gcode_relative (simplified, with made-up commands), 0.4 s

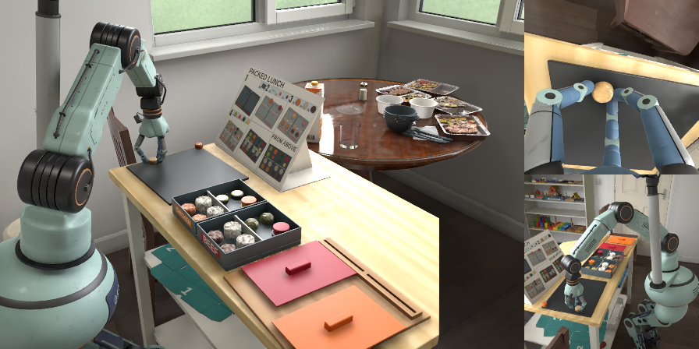R 161 566 25, 0 1 -100, 100 9 0, 22, tips 0 -37 147, 9 5 147, -8 6 147. Base. Camera 196 -1033 752, 18 88 -45, 98 -20 0

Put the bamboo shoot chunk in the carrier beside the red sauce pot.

G91 G1 X1.5 Y-2.3 Z26.8 A-0.3 B-0.1 C1.0 S7.9
